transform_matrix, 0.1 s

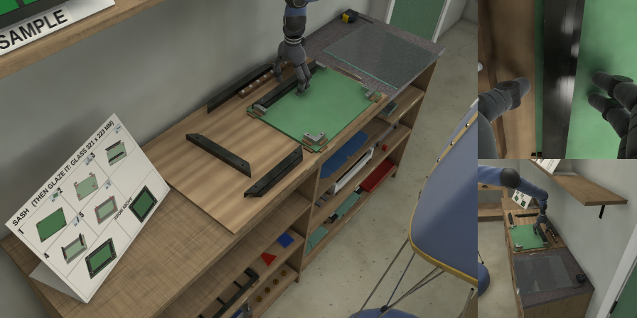R 772 -469 47, 0 0 -100, -99 17 0, 78, tips 0 -47 176, 15 54 177, -15 53 177. Base. Camera 163 823 1124, 37 -58 -73, -84 -54 0
matrix: -0.172 -0.985 -0.001 0.772 -0.985 0.172 0.000 -0.469 0.000 0.001 -1.000 0.047; gripper: 0.078; thumb: 0.000 -0.047 0.176; index: 0.015 0.054 0.177; middle: -0.015 0.053 0.177
base: 0.000 0.000 0.000

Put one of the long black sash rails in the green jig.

matrix: -0.172 -0.985 0.004 0.771 -0.985 0.172 -0.002 -0.469 0.001 -0.004 -1.000 0.047; gripper: 0.083; thumb: 0.000 -0.048 0.176; index: 0.015 0.057 0.178; middle: -0.015 0.057 0.178
